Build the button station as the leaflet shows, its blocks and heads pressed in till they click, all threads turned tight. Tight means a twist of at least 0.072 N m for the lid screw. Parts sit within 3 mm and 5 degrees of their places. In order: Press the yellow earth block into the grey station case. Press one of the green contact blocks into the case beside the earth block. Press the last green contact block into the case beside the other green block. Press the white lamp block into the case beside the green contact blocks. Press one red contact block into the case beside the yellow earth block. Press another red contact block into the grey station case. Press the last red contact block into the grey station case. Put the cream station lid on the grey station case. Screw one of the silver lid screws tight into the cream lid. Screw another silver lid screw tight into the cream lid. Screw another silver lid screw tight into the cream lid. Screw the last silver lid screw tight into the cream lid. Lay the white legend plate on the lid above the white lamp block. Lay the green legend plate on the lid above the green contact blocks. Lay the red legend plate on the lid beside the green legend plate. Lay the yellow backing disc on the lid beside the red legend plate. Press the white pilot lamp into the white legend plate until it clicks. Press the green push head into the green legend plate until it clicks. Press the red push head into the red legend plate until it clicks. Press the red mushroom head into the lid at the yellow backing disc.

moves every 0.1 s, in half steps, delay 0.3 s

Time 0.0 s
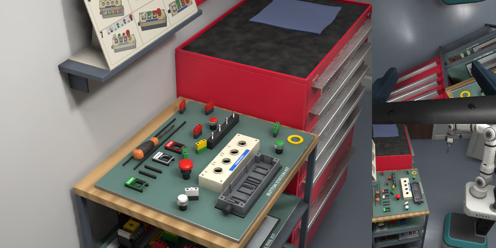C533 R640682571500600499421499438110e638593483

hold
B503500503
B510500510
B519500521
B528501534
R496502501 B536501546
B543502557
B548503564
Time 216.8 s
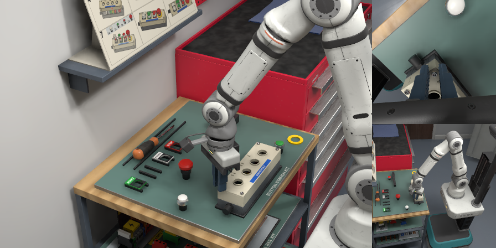C533 R516731533500600501435500576014e565597509

R506500501500386498486
R504500500500428500500
R502500498500474500500
R500500500500496500500
hold
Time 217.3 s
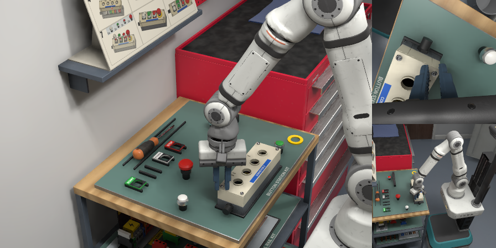C533 R517731533500600501402501480014e566597508

hold
R500500500500508500500
R498500500500550500500
R496500500500596502500
R494500501500618502500
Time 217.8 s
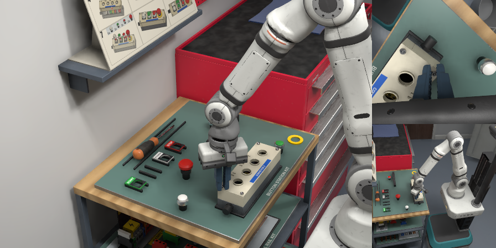C533 R517731533500600501403500478007e566597508

R494500501498620502500
R496500503498620502500
R495500505500622502500
R497500506500622502500
R497500506500614502500
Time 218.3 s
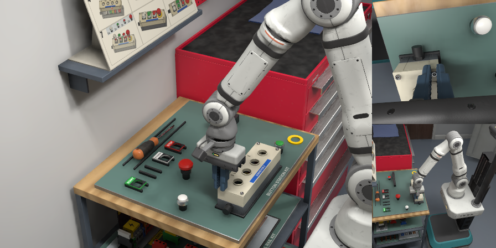C533 R516731533501600500429500570007e565597509

R500500504500572502500
R500500502502526500500
hold
R500500500500500500500
hold
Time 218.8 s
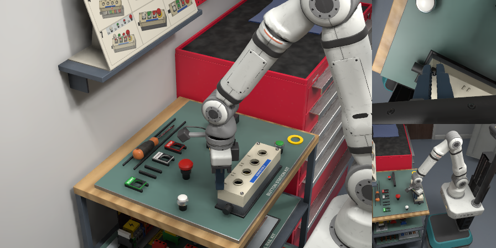C533 R515731534500600500498500600007e565597509

hold
R500500500500500500510
R500500500500500500507
hold
hold
R500500500500492500500
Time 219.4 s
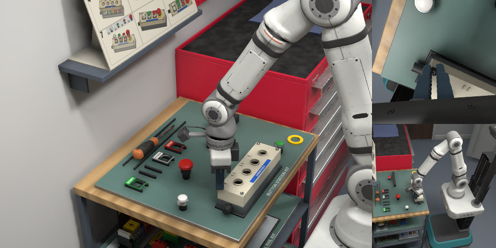C533 R515731534500600500498500600010e565597509

R500500498500450500500
R500500496500406500500
R503500494502384498500
R505498495502378498500
R504498497500378498500
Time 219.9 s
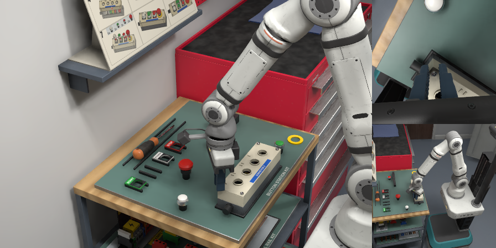C533 R515731534500600500464500593014e565597509

R504500497500378498500
R506500499500378498500
R506500499500386498486
R504500500500428500500
R502500500500474500500
